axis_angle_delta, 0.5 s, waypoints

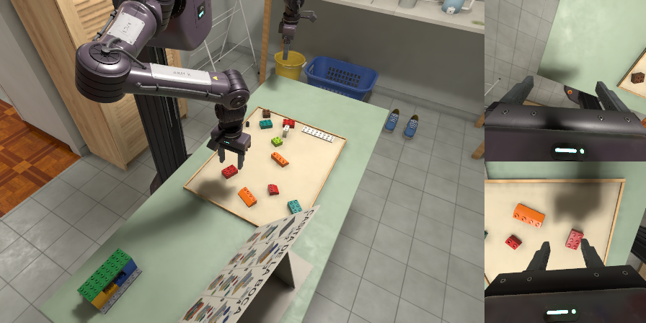R 312 -354 105, 0 0 -100, -97 23 0, 54. L 403 280 178, 0 0 -100, 0 -100 0, 110. Base. Camera 478 -962 795, -14 66 -74, 97 22 1

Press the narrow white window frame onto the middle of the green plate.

right position: 9.3 17.2 -0.2; rotation: -0.01 0.08 1.00 3.0
left position: 0.0 0.1 0.0; rotation: -0.99 0.12 0.06 0.1
base: 0.0 0.0 0.0
